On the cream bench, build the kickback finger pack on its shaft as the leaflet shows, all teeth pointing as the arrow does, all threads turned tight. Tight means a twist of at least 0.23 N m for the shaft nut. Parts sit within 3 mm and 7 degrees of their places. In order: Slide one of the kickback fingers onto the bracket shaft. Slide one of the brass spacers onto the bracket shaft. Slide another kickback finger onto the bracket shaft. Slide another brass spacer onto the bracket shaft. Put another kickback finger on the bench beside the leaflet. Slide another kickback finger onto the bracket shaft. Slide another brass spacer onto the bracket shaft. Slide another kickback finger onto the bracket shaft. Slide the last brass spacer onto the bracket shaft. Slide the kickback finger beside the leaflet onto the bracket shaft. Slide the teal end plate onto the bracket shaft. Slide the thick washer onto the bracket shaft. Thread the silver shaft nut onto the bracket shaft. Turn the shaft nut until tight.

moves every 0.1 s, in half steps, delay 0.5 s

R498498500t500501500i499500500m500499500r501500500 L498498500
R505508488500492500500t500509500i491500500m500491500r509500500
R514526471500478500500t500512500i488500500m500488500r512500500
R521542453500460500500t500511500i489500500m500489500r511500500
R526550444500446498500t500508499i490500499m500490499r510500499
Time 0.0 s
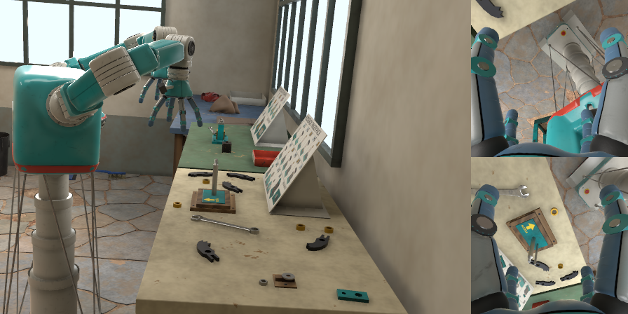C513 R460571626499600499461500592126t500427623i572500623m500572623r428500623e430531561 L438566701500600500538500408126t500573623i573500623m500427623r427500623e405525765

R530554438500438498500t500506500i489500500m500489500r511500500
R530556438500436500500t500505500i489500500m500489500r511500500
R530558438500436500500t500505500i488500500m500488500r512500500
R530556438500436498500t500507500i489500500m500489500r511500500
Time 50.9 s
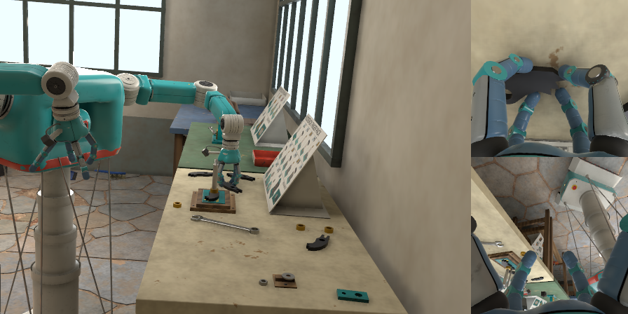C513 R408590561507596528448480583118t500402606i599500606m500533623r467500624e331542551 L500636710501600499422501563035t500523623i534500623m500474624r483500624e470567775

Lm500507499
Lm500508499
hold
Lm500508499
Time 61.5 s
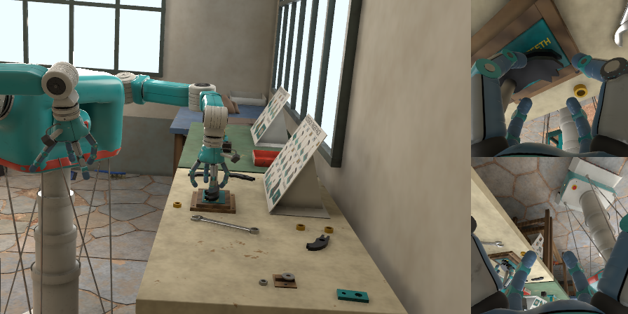C513 R408590561507596528448480583118t500402606i599500606m500533623r467500624e331542551 L484617645496600504523505403068t500541623i541500623m500459623r460500623e472559714

L446558474511548509500
L447576476511548511500
L451578479511546513500
L459568481509540511500
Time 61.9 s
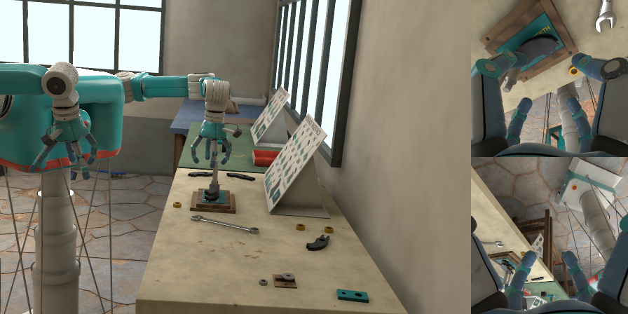C513 R408589561507596528448480583118t500402606i599500606m500533623r467500624e331542551 L483599644496600505517506402068t500541623i541500623m500459623r460500623e470551711

L465556484505530508500
L477536490504518506500
L488516497502508502500
hold
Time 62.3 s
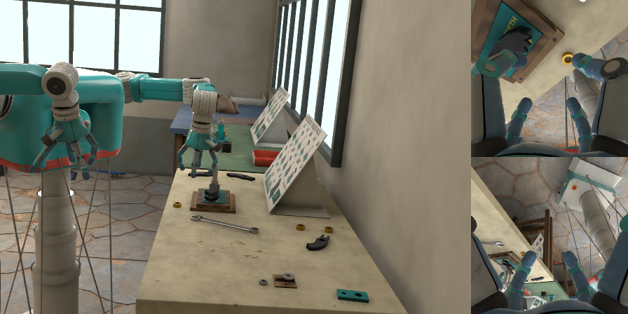C513 R408590561507596528448480583118t500402606i599500606m500533623r467500624e331542551 L472612639492598516483515403068t500541623i541500623m500459623r460500623e465559701

hold
hold
Lt500495500i495500500m500505500r504500500
hold
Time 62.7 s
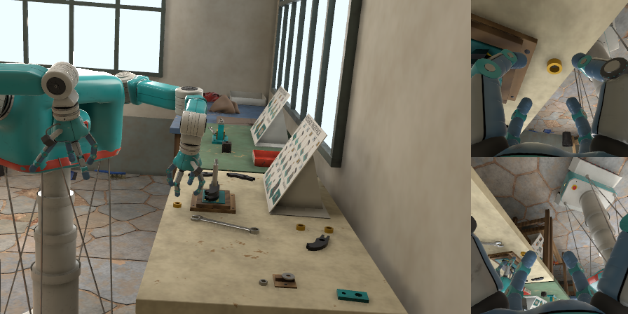C513 R408590561507596528448480583118t500402606i599500606m500533623r467500624e331542551 L465623636490597523463518409068t500541623i541500623m500459623r460500623e462565696

Lt500499500i499500500m500502500r501500500
Lt500495500i491500499m500508499r509500499
Lt500499500i498500500m500502500r502500500
Lt500495499i492500499m500507499r507500499
Lt500501500i502500500m500498500r498500500
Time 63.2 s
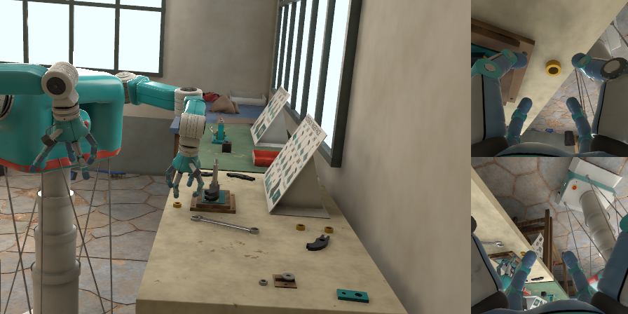C513 R408590561507596528448480583118t500402606i599500606m500533623r467500624e331542551 L465623636490597523463517409064t500538623i539500623m500461623r461500623e462565696

hold
Lm500497501
Lr498500501
hold
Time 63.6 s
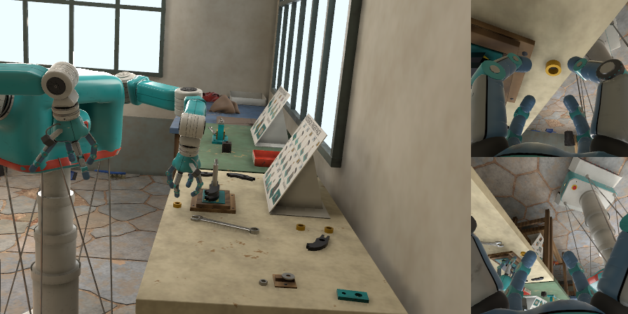C513 R408590561507596528448480583118t500402606i599500606m500533623r467500624e331542551 L465623636490597523463517409053t500534622i532500623m500467622r468500622e462565696

Lt500519500i512500501
Lt500515501
Lt500520499i512500501
Lt500519497i513500500
Lt500519496i513500499
Lt500519494i513500498
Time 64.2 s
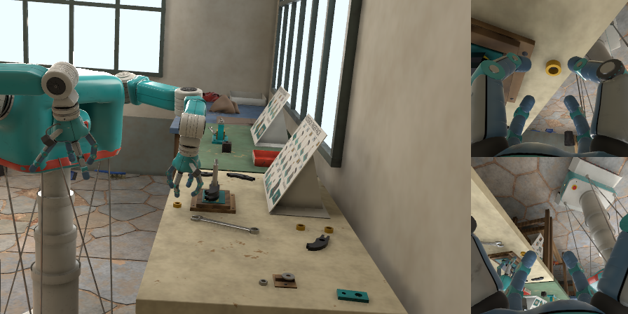C513 R408590561507596528448480583118t500402606i599500606m500533623r467500624e331542551 L465623636490597523463517409058t500536623i536500623m500464623r464500623e462565696

Lt500514495i513500498
Lt500511496i513500497
Lt500507498i513500497
Lt500506498i512500496
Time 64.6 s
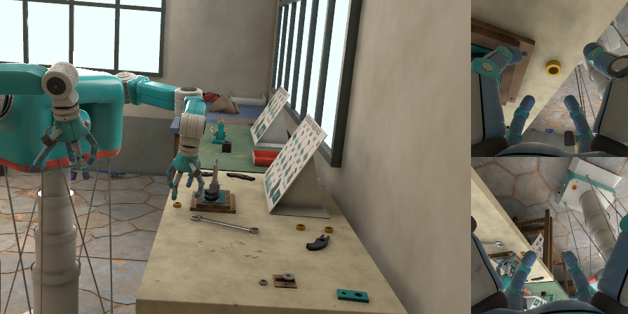C513 R408590561507596528448480583118t500402606i599500606m500533623r467500624e331542551 L465623636490597523463517409084t500562622i551500624m500464623r464500623e462565696

Lt500506498i512500495
Lt500506498i512500495
Lt500506497i511500495
L496508504t500507495i509500495
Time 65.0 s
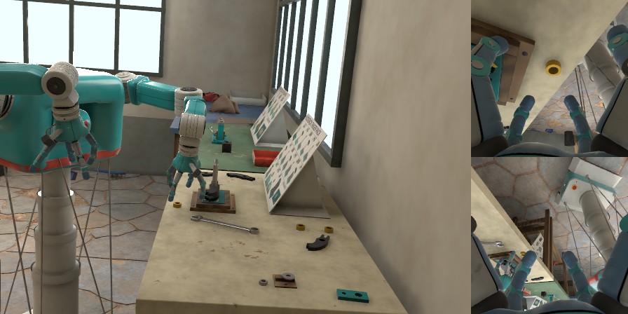C513 R408590561507596528448480583118t500402606i599500606m500533623r467500624e331542551 L465623636490597523463517409102t500579616i567500622m500464623r464500623e462565696

L492528505t500508495i508500496
L489542507t500506496i507500496
L487548507498500500500t500506496i505500497
L492544505t500506495i505500497
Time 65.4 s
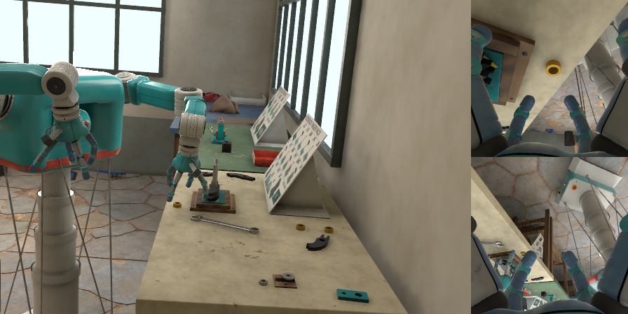C513 R408590561507596528448480583118t500402606i599500606m500533623r467500624e331542551 L465623636490597523463517409110t500587614i581500617m500464623r464500623e462565696

L496534504t500503497i505500497
L498520500t500501498i504500497
Li504500497
Lt500499501
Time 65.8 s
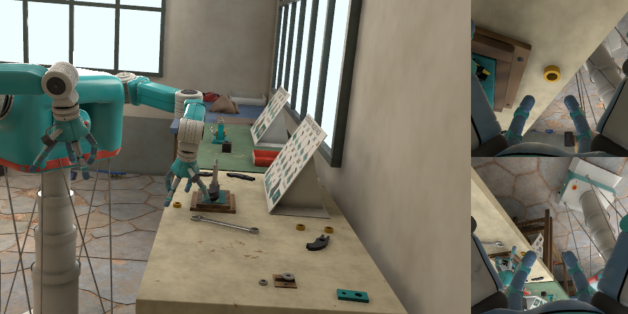C513 R408590561507596528448480583118t500402606i599500606m500533623r467500624e331542551 L464630637490597522463517409118t500596608i591500612m500464623r464500623e462569697

Li504500497
Lt500499500i501500499
Lm500507502r507500502
Li499500501
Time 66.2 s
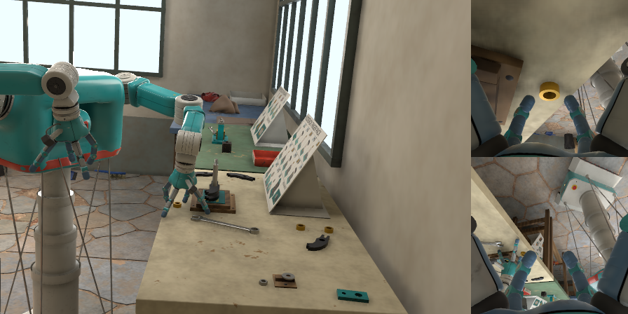C513 R408590561507596528448480583118t500402606i599500606m500533623r467500624e331542551 L463636637490597522463517409122t500599605i596500608m500464623r464500623e462572697

Lm500508501r508500501
Lm500510499r511500499
Lm500511498r511500498
Lm500511498r511500498
Lm500511498r511500497
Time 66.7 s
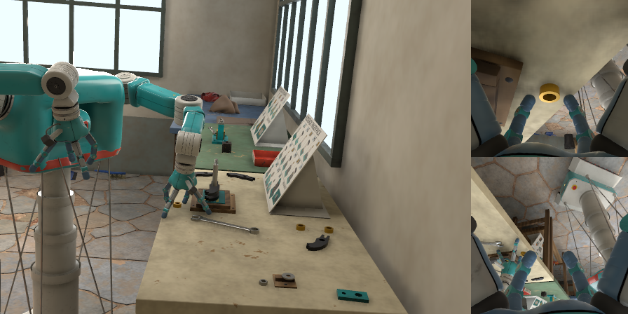C513 R408590561507596528448480583118t500402606i599500606m500533623r467500624e331542551 L463637637490597522463517409116t500597606i599500606m500468625r468500625e462572697

Lm500511498r512500497
Lm500511497r511500497
hold
hold
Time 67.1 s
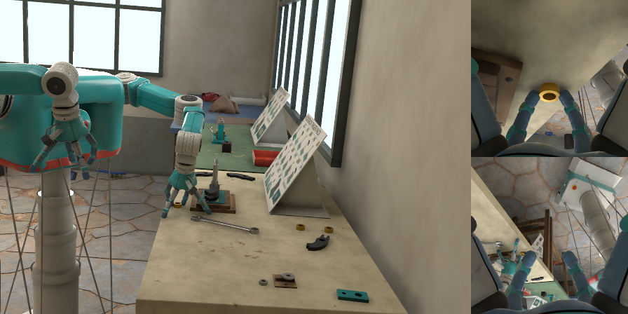C513 R408590561507596528448480583118t500402606i599500606m500533623r467500624e331542551 L463636637490597522463517409109t500597606i599500606m500475625r475500625e462572697

L498482502
L500464502
L504440504500496498500
L508424507500492498500
L517410513500488500500
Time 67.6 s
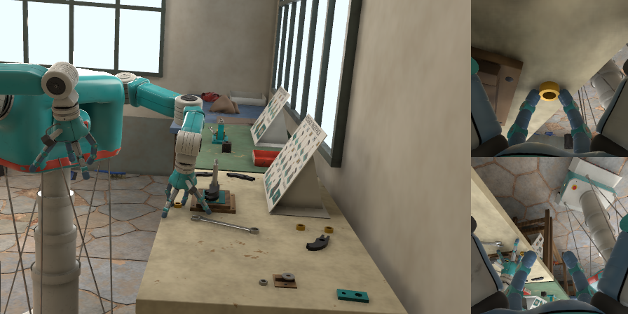C513 R408590561507596528448480583118t500402606i599500606m500533623r467500624e331542551 L463636637490597522463517409108t500597606i599500606m500475626r476500625e462572697

L527402520500484500500
L534400526500482500500
L542406531500482500500
L550412535500482500500e510444531
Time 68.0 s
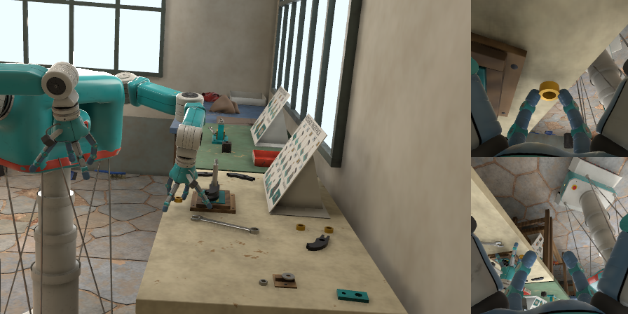C513 R408590561507596528448480583118t500402606i599500606m500533623r467500624e331542551 L464628638490597521465517408108t500597606i599500606m500475626r476500625e463566699

L555420540500482500500e508446531
L563438544500482500500e508462531
L565464546500484500500e508472527
L555488540500488500500e506482524
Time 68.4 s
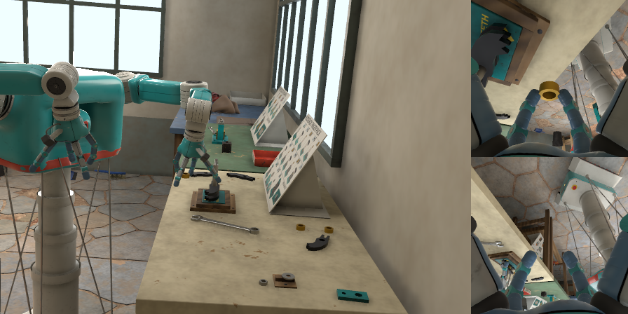C513 R408590561507596528448480583118t500402606i599500606m500533623r467500624e331542551 L470608642488597520476517404108t500597606i599500606m500475626r476500625e467555704

L542504531e507496514
L523508518502498500500e504510506
Le500506500
L498498500500500498500
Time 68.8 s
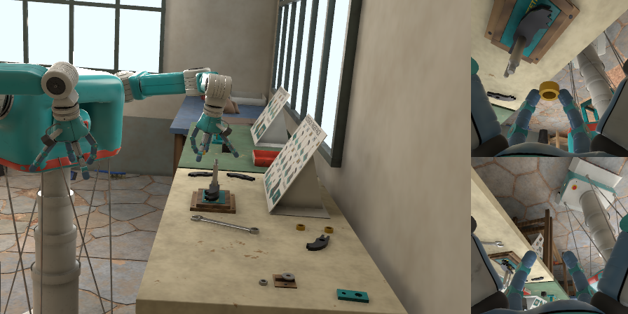C513 R408590561507596528448480583118t500402606i599500606m500533623r467500624e331542551 L483593651485597518489516402108t500597606i599500606m500475626r476500625e469546711

hold
hold
L500508496
L501520490
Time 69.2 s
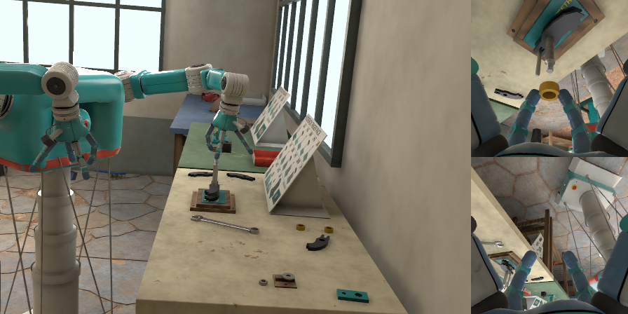C513 R408589561507596528448480583118t500402606i599500606m500533623r467500624e331542551 L491594656484597518493517402108t500597606i599500606m500475626r476500625e469546713

L501524492
L500520498
L498520502500500498500
L498518502
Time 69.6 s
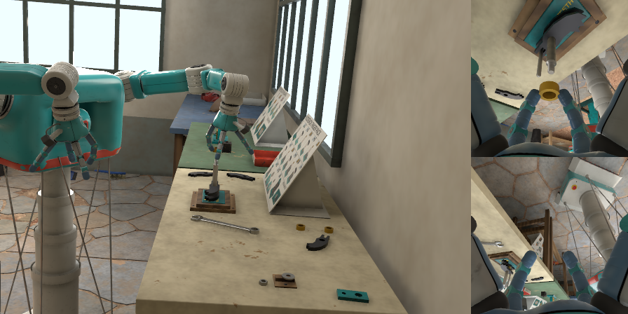C513 R408590561507596528448480583118t500402606i599500606m500533623r467500624e331542551 L491594656485597518493517402108t500597606i599500606m500475626r476500625e469546712

L498516502
L498516502
L498516502
L498514502
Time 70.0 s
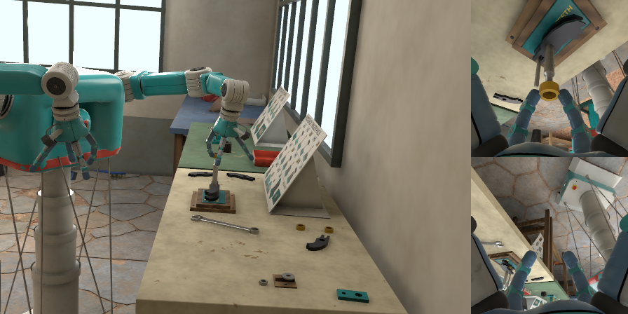C513 R408590561507596528448480583118t500402606i599500606m500533623r467500624e331542551 L492600654485597518493517402108t500597606i599500606m500475626r476500625e469549711

L498520500
L498528500
L498538502
L498544502
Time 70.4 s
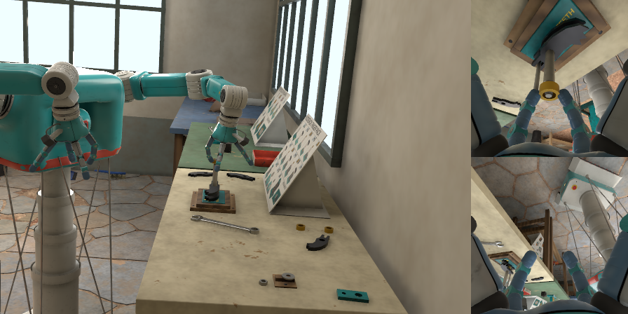C513 R408590561507596528448480583118t500402606i599500606m500533623r467500624e331542551 L492604654486597518494517402108t500597606i599500606m500475626r476500625e470551712

L498544500502500502500
L498540500
L498532500504500502500
L498522500504500502500
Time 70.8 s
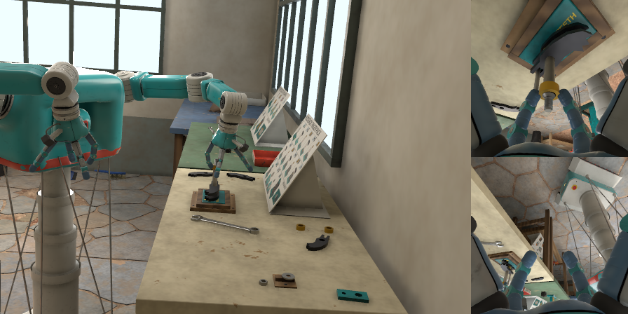C513 R408590561507596528448480583118t500402606i599500606m500533623r467500624e331542551 L492610654486597518494517402108t500597606i599500606m500475626r477500625e470554712

L498510500502500502500
hold
hold
hold
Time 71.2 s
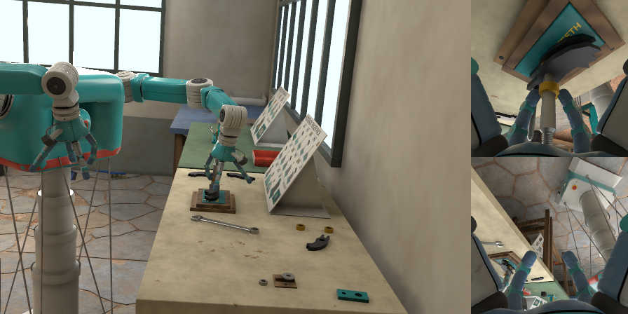C513 R408590561507596528448480583118t500402606i599500606m500533623r467500624e331542551 L492619654484597519493518402108t500597606i599500606m500475626r477500625e470560710

Lm500490500r491500500
Lr492500499
Lm500491499
L500496502m500494499r492500499
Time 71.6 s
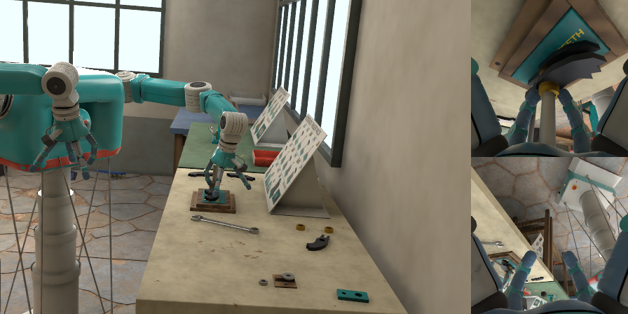C513 R408590561507596528448480583118t500402606i599500606m500533623r467500624e331542551 L491622654483596521493520402108t500597606i599500606m500475626r477500625e469561708

Lm500499498r496500499
hold
Lm500502499
hold
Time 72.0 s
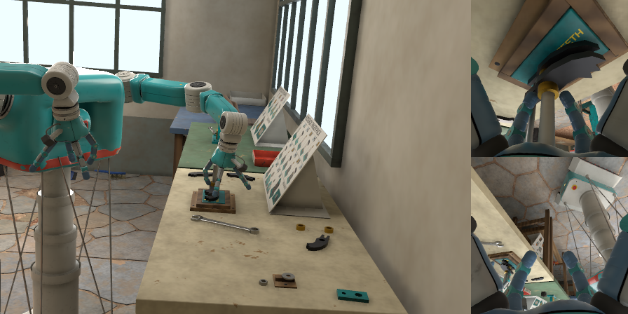C513 R408590561507596528448480583118t500402606i599500606m500533623r467500624e331542551 L491622654483596521493520402117t500597606i599500606m500467626r471500624e469561708

hold
L498480502t500474516i465500518m500495500r494500500
L498460502t500464517i462500517
L498438500
L498424500t500482504i482500503
L500406500t500489501i486500501
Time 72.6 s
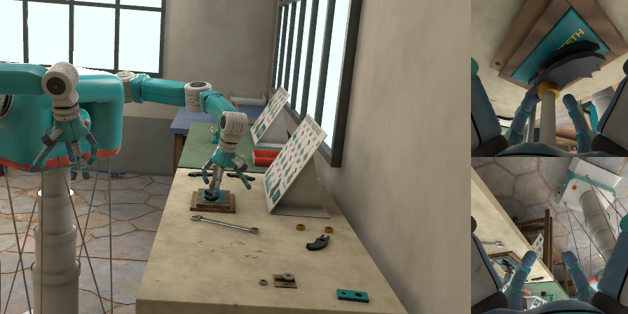C513 R408590561507596528448480583118t500402606i599500606m500533623r467500624e331542551 L492622654483596521493520402117t500597606i599500606m500467624r467500623e469561708

L501402508t500489500i487500500
L507424539498496498500t500488500i488500500
L517456571496494496500t500487500i488500500
L528484596494492494500t500488500i489500500
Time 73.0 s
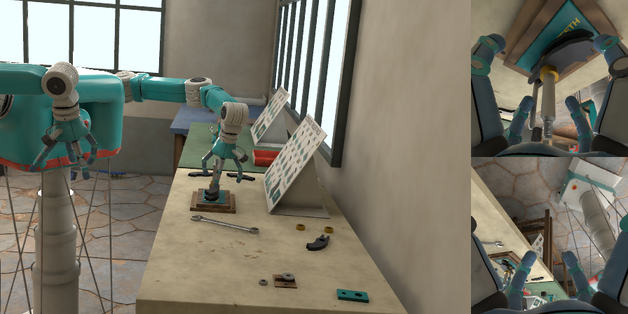C513 R408590561507596528448480583118t500402606i599500606m500533623r467500624e331542551 L491610654483596521493520402086t500562623i562500623m500462624r462500623e469555709

L527502602494490494500t500498500i495500500m500504499r505500499
L525510602494490494500t500490498i483500497m500517495r517500495
L525516600494490494500t500497499i496500499m500503499r503500499
L527518600494490494500t500488498i486500498m500509498r510500498
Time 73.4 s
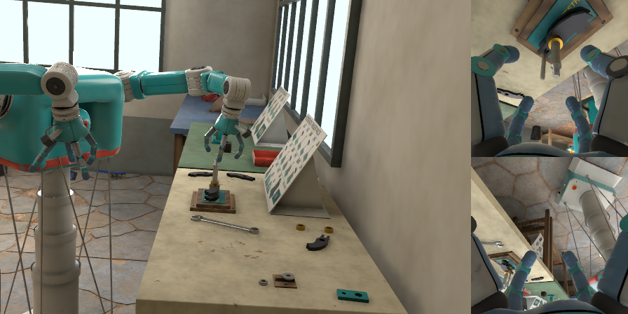C513 R408590561507596528448480583118t500402606i599500606m500533623r467500624e331542551 L494595662485597519496518402072t500547623i547500623m500462624r461500623e471546718

L527520602494490494500t500501501i505500501m500490502r490500502
L527524600494492494500
L527526600494492494500
L526528598494490494500
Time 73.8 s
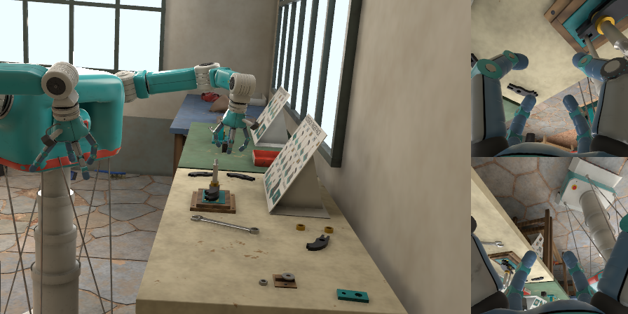C513 R408590561507596528448480583118t500402606i599500606m500533623r467500624e331542551 L500597683489598513504514401053t500538622i534500622m500471621r471500621e475546742

L526532596494490494500e475500575
L526536594494492494500
L524540592494492494500
L521546584494490496500
